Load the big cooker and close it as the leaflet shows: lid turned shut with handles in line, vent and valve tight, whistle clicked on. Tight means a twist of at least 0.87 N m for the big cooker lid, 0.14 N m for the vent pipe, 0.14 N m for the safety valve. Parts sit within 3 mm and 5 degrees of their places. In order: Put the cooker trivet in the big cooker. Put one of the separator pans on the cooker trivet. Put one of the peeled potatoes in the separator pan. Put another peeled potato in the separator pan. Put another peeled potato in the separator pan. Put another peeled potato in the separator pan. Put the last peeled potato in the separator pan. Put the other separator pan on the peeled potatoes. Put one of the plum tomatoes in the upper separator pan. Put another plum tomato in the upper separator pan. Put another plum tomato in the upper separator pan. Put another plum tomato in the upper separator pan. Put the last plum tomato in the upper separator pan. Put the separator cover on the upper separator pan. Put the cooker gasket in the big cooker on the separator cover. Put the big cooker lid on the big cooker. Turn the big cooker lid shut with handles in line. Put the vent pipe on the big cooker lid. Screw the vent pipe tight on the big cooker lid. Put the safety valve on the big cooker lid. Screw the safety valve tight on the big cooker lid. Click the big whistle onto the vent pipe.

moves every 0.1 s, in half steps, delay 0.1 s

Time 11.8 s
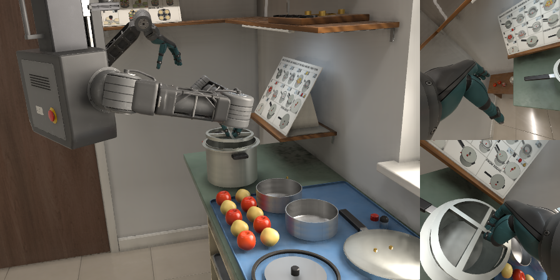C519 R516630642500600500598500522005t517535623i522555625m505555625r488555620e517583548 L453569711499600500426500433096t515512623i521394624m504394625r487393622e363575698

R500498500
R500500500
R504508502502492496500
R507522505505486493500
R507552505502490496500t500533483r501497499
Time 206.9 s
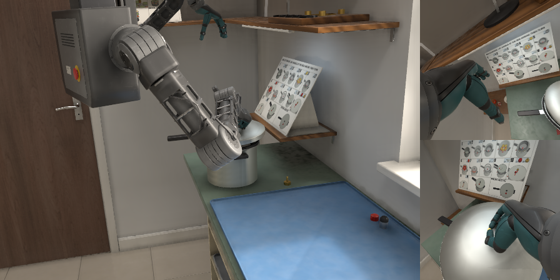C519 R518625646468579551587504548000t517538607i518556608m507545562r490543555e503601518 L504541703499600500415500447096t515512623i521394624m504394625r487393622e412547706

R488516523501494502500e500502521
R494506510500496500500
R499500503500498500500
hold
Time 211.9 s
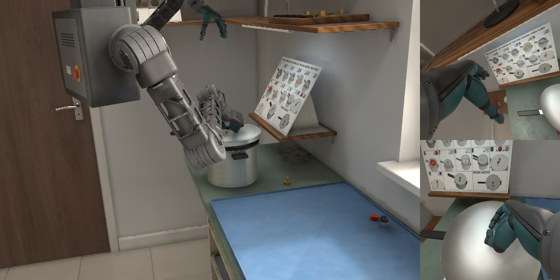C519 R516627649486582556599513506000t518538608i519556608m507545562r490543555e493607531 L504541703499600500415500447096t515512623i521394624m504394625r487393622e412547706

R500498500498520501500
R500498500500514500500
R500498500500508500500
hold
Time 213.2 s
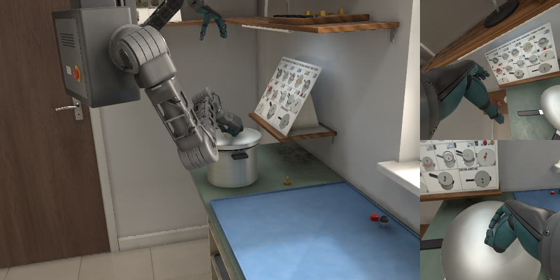C519 R516632648493582557598516489000t518538608i519556608m507545562r490543555e488609534 L504541703500600500415500447096t515512623i521394624m504394625r487393622e412547706

R500512500
R500510500
R500506500
hold
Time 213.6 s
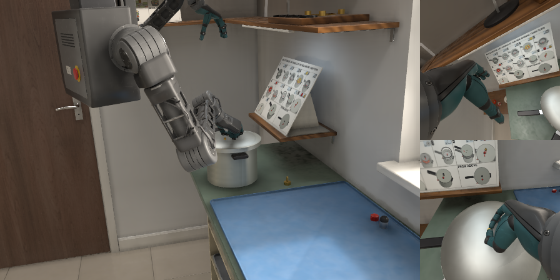C519 R516634648493581558598516489000t518538607i519556608m507545562r490543555e487609533 L504541703500600500415500447096t515512623i521394624m504394625r487393622e412547706

hold
R500506500t502513491i501490494 L493524492500496500500t500489501i500511501m500512500r500512500
Rt499500500i500499500 L486550483500490500500
Rt500498500i500502500 L480574472500486500500t500487501i500513500m500512500r500511500
Rt500496500i500505500 L477588467500484500500t500494500i500503500m500501500r500506500
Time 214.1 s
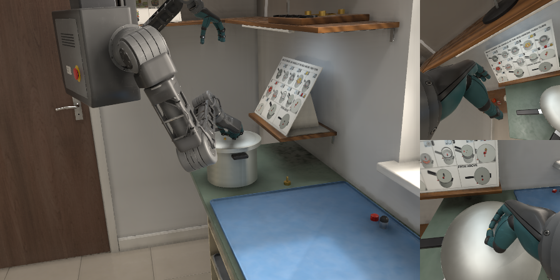C519 R516634649493581558598516489000t518537607i518556608m507545562r490543555e487609533 L502548700500600500418500443082t515502624i521405625m504405625r488404622e408551706

Rt500490500i499511500m500499503r500499502 L474596466500484500500t500488501i500506501m500504500r500507500
R500502500i499512500m500499507r500498507 L474596466500484500500t500496500i500505500m500505500r500504500
R499482498497498499500t500495499i499510500m500498507 L474598466500482500500t500497500i500503500m500505500r500504500
R499462494496496498500t500500499i499507500m500500506r500497507 L474598466500482500500i500502499m500505500
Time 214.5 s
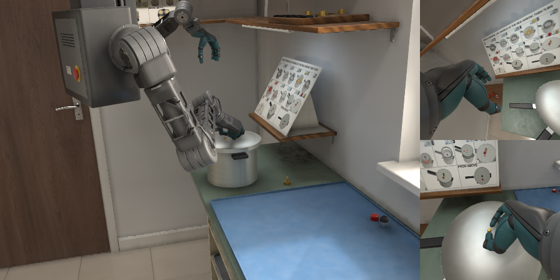C519 R516634649493582557598516489010t518529607i518564607m507544566r490542558e487609533 L497566694500600500424500435067t515492625i521412626m504409625r488411622e401558706

R492462486494484494500i500499500m500500505r500499506 L475596464500482500500t500486499i500506500m500504500e470528492
R487478477492472491500i500496500r500500504 L473596465500482500500t500501500i500501500m500501500
R485490469490466490500e535488460 L473598465498484501500t500503500m500501500
R485492469489466488500i500497500m500500501 L473598465498484501500m500499500
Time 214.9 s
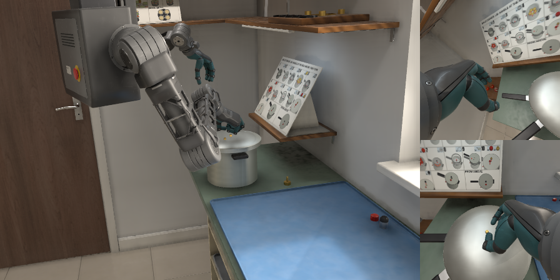C519 R514628645490585552599510503011t518529606i518567607m507543573r490540566e493607528 L490590685500600500435500424059t515488625i521415626m504414625r488413622e393567703

R485490469489466488500 L474596466500482500500
R483490470489466488500 L474596466501482502500
R483490470489466488500 L476596465501484502500
R483492470489464488500 L477592467500484500500e491534480
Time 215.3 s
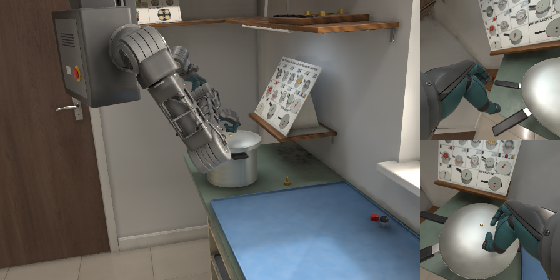C519 R510626638487590542597503524010t518529606i518565608m507543574r490540566e497605522 L485608679500600500444500417064t515492625i521414626m504413625r488413622e391573700

R482492471490464490500 L480574472500486500500
R483490470490466490500 L485552481500490500500m500501500
R483490470489466488500e533474472 L492526491
R482492471487466489500
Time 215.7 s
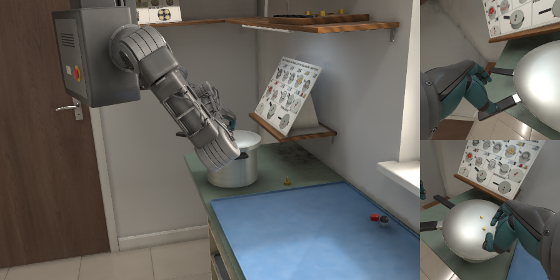C519 R507624632485594531587498549010t518529606i518565608m507543574r490540566e503601515 L481624673500600500453500412064t515492625i521414626m504413625r488413622e389580696

R483492470487466489500
R483492470490464490500
R483490470490464490500 L500500500
R482490471489466488500
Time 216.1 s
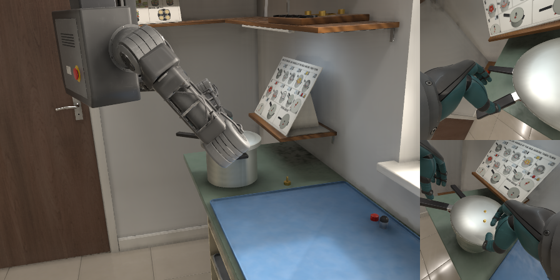C519 R502622624488598518569495572010t518529606i518565608m507543574r490540566e510594508 L480625672500600500453500412064t515493625i521414626m504414625r488413622e389580696

R482492471489466488500
R481492470489466488500
R481492470487466489500
R482492471488466491500
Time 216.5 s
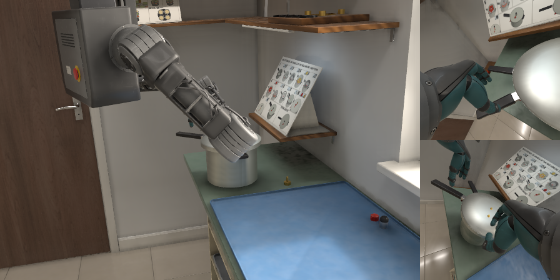C519 R498621617495600507548497588010t518529606i518565608m507543574r490540566e515590505 L480625672500600500453500412064t515493625i521414626m504414625r488413622e389580696

R484494477491474492500
R490496483494482494500 L500500500
R493498492496490498500
R499498498
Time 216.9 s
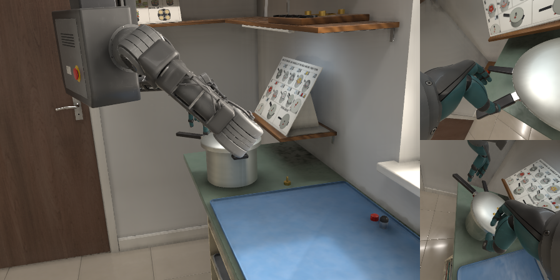C519 R496619612500600500532500595010t518529606i518565608m507543574r490540566e517587503 L480625672500600500453500412064t515493625i521414626m504414625r488413622e389580696

hold
hold
L498524492
L494548485
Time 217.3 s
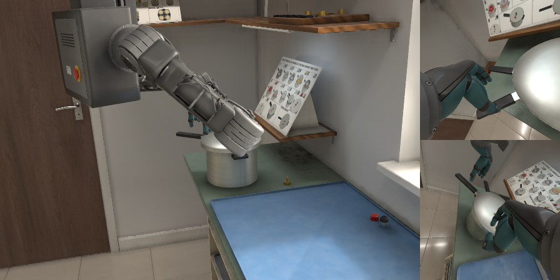C519 R496619612500600500531500595010t518529606i518565608m507543574r490540566e517587503 L481625672500600500453500412064t515493625i521414626m504414625r488413622e389581695

L495562487
L501560497502502499500
L511540512502512499500
L521518525500524500500e494480515
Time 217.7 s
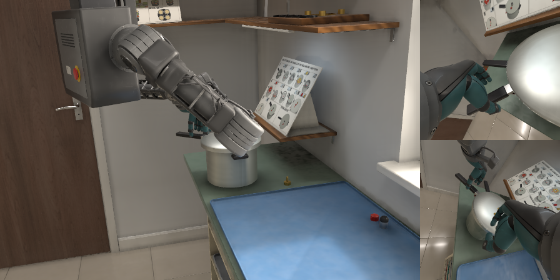C519 R496619612500600500531501595010t518529606i518565608m507543574r490540566e517587503 L480638671500600500451500413064t515493625i521414626m504414625r488413622e387584693

L530504536500530500500e496470521
L534500540500534500500
L540498537500536500500
L541498536500536500500
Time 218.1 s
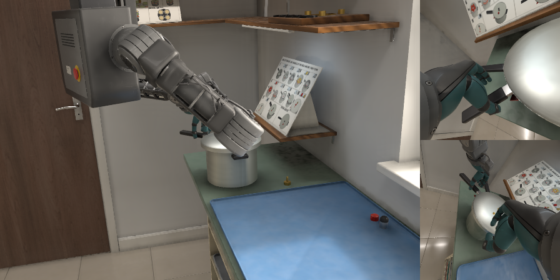C519 R496619612500600500531500595010t518529606i518565608m507543574r490540566e517587503 L487639678499600500432500426065t515494625i521414626m504414625r488413622e387578697

R500500500 L544498533499536498500
L546498529499536498500t500498499
L546498525500536500500
L549498521500534500500
